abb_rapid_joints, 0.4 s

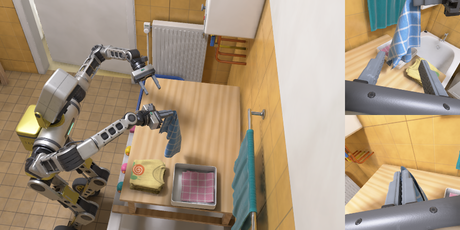R joints 137 12 -118 86 -106 21 71, 574 98 1248, 74 61 -28, 62 -78 -6, 2. L joints 123 84 -93 112 -56 49 -23, 457 259 1208, 65 -68 -35, -74 -67 -7, 60. Torso joints 370. Base. Camera 720 -892 2484, -8 62 -78, 98 18 4
T_ROB_R: MoveAbsJ [136.8,12.0,-118.0,85.8,-106.1,20.7,71.1], vmax, fine, tool0;
T_ROB_R: g_MoveTo 2.2;
T_ROB_L: MoveAbsJ [122.6,84.1,-92.9,111.7,-55.5,48.7,-23.1], vmax, fine, tool0;
T_ROB_L: g_MoveTo 59.6;
Set_torso [369.8];
Set_base [0.0,0.0,0.0];

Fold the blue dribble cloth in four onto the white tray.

T_ROB_R: MoveAbsJ [139.0,3.3,-118.3,77.7,-97.9,35.6,73.0], vmax, fine, tool0;
T_ROB_R: g_MoveTo 0.2;
T_ROB_L: MoveAbsJ [121.6,85.3,-95.1,123.8,-79.2,36.8,3.3], vmax, fine, tool0;
Set_base [0.0,0.1,0.0];
